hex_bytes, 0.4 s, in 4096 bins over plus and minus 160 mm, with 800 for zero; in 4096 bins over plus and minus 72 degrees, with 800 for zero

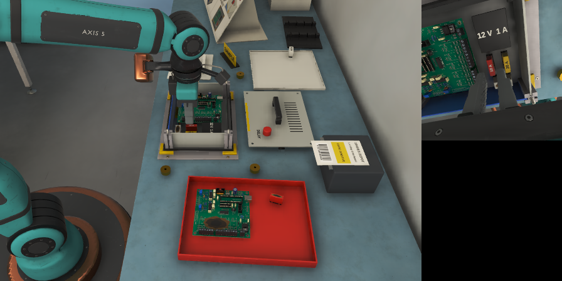R -55 605 699, 0 100 0, 0 0 -100, 16. Camera 671, 0 70 71, 100 0 0

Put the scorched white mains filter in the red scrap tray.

6D488E76680380D80ED9B
